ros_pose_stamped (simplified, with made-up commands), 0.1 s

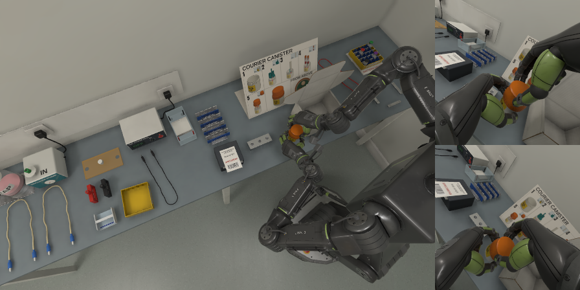R 440 24 198, 2 1 -100, 99 11 2, 47, tips 23 15 124, 23 77 125, 6 78 125, -10 43 56, -22 42 51. L 435 31 149, 42 -74 -52, -86 -51 2, 51, tips 14 -13 124, 24 -80 126, 7 -79 125, -10 -43 56, -22 -42 51. Base. Camera 264 553 1183, 32 -20 -93, -62 -79 -4
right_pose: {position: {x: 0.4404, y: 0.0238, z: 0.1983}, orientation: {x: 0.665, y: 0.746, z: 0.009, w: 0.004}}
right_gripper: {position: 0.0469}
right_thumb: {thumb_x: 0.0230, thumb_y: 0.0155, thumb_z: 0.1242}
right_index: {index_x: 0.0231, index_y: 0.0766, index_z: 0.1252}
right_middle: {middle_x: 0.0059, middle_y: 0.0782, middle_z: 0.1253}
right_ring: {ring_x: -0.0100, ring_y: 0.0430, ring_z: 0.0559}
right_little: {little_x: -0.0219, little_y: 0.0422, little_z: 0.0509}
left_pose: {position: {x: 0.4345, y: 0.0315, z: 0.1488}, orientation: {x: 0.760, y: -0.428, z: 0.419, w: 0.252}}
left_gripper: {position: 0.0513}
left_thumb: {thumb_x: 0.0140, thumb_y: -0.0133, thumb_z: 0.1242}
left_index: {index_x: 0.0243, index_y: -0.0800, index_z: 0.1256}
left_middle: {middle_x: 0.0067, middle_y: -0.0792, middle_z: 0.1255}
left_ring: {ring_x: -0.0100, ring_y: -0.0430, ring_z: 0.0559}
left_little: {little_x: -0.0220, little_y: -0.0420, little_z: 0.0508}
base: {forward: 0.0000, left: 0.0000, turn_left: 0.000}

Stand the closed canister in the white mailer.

right_pose: {position: {x: 0.4394, y: 0.0237, z: 0.1984}, orientation: {x: 0.632, y: 0.775, z: 0.009, w: 0.004}}
right_gripper: {position: 0.0319}
right_thumb: {thumb_x: 0.0240, thumb_y: 0.0555, thumb_z: 0.1112}
right_index: {index_x: 0.0215, index_y: 0.0567, index_z: 0.1205}
right_middle: {middle_x: 0.0055, middle_y: 0.0579, middle_z: 0.1180}
right_ring: {ring_x: -0.0102, ring_y: 0.0424, ring_z: 0.0561}
right_little: {little_x: -0.0214, little_y: 0.0418, little_z: 0.0512}
left_pose: {position: {x: 0.4329, y: 0.0344, z: 0.1488}, orientation: {x: 0.761, y: -0.426, z: 0.420, w: 0.251}}
left_gripper: {position: 0.0690}
left_thumb: {thumb_x: 0.0150, thumb_y: -0.0013, thumb_z: 0.1243}
left_index: {index_x: 0.0243, index_y: -0.0910, index_z: 0.1256}
left_middle: {middle_x: 0.0066, middle_y: -0.0902, middle_z: 0.1255}
left_ring: {ring_x: -0.0100, ring_y: -0.0410, ring_z: 0.0579}
left_little: {little_x: -0.0220, little_y: -0.0410, little_z: 0.0528}
base: {forward: 0.0000, left: 0.0001, turn_left: 0.000}
